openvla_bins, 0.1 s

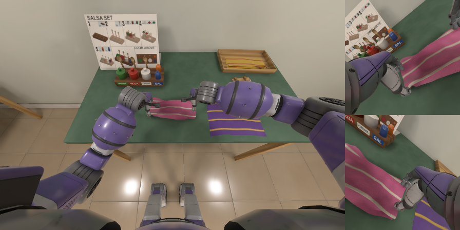R 108 -57 623, 0 55 84, -1 -84 55, 56, tips 15 11 124, 21 83 126, 4 82 126, -13 83 122. L -121 -35 610, 0 54 84, 1 84 -54, 57, tips 15 -10 125, 21 -81 125, 4 -82 125, -13 -82 122. Base. Head 0 60. Camera 552, 0 -50 -87

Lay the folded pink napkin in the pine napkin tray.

127 132 125 133 128 128 106 128 130 128 128 127 128 128 127 128 128 128 128 129 130 126 132 128 128 107 128 125 128 128 128 128 128 129 128 128 129 128 128 128 128 128 128
